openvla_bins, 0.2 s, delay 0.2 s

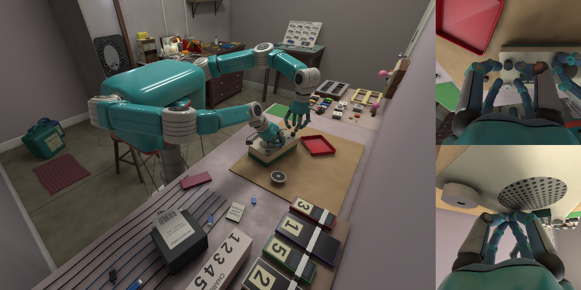R 261 -8 852, 67 52 53, 39 -85 34, 4, tips 0 -8 123, 9 0 123, 0 9 123, -9 0 123. L 339 -81 887, 2 80 60, -12 60 -79, 32, tips 0 23 123, 23 0 123, 0 -23 123, -23 0 123. Base. Camera 598, -2 -80 -60

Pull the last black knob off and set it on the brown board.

128 128 128 128 128 128 17 128 128 128 128 128 128 128 128 128 128 128 128 127 128 129 128 128 128 66 128 128 128 128 128 128 128 128 128 128 128 128 128 128 128
